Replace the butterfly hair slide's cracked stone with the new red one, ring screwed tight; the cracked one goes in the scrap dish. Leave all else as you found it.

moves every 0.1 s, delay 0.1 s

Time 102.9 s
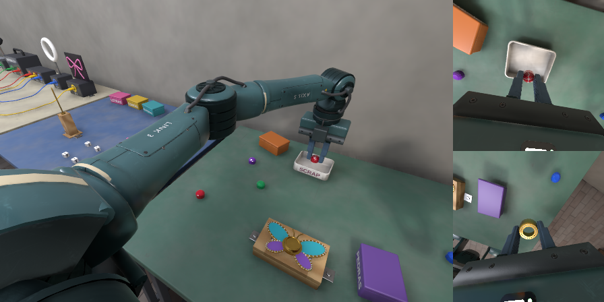C536 R593581285500600500599500514036e621531216 L562598375504600505584500446022e493543338

L500516500500500500500
L500510500
L500508500
hold
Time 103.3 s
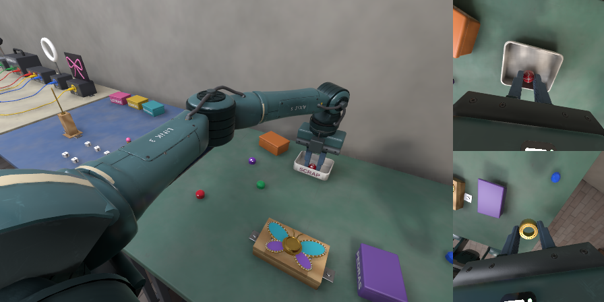C536 R593581285500600500599500514036e621531216 L562605375504600506584500446022e493546338

hold
hold
L500500500500500500511
hold
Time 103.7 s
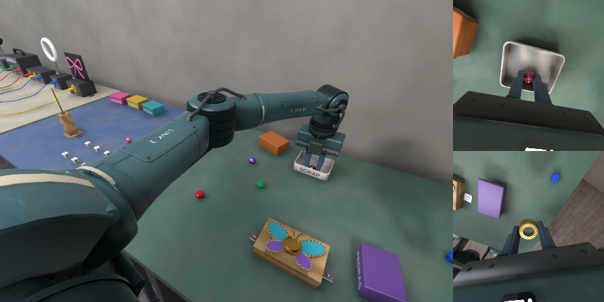C536 R593581285500600500599500514036e621531216 L562606375504600506584500446022e493547338

hold
hold
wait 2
L500491500
L499480500
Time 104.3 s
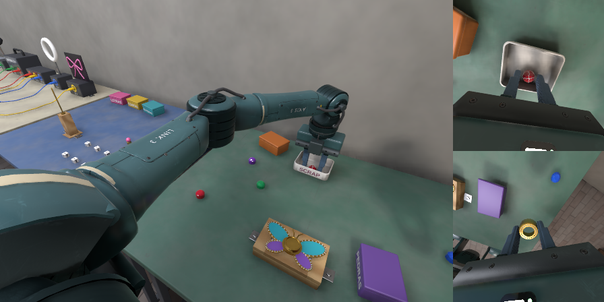C536 R593581285500600500599500514036e621531216 L562606375504600506584500446033e493547338

L496471499
L490468497
L477471492
L464478488499500501513
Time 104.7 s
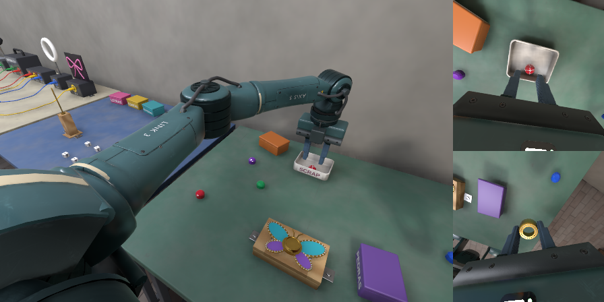C536 R593581285500600500599500514036e621531216 L560596375504600506585500447033e490541339

L451487485e443490514
L445495483499501501500
L442500481498501501500
L441501481
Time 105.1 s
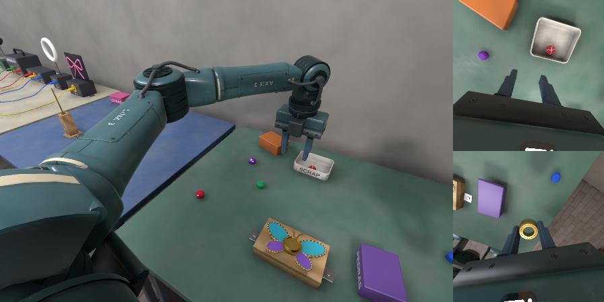C536 R593581285499600500599501514036e621531216 L541589369504600506584500446046e468537345

L441501481498500502500
L441501481498500502500
L442501481498501501500
L442501481498501501500
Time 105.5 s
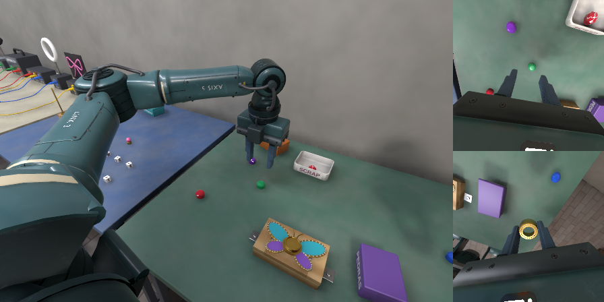C536 R593581285499600500599501514036e621531216 L517589360502600504584500446046e443539344

L443502481498501502500
L447504483
L454509485498500501500
L464513488498500501500
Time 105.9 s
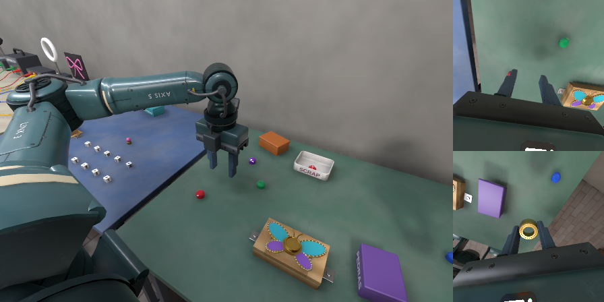C536 R593581285499600500599501514036e621531216 L494590352501600502583500445046e421541335

L479514493
L490512497
L496508499
L499504500
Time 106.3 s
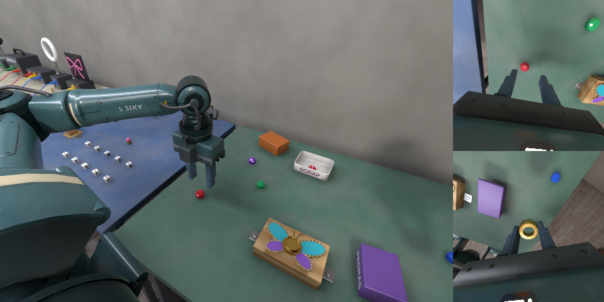C536 R593581285500600500599500514036e621531216 L483595349500600501583500445046e411543329

L500501500
hold
hold
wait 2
L497507502500500500492
